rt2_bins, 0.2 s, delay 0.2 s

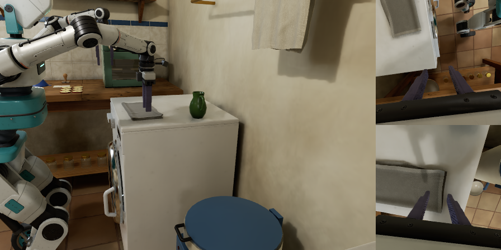R 567 -94 907, 0 6 -100, 2 -100 -6, 50. L 420 340 1061, 0 0 -100, -100 0 0, 60. Camera 335 -1298 1220, 32 89 -31, 94 -33 3

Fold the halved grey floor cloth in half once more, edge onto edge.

0 130 128 117 128 128 128 155 128 128 128 128 128 128 135
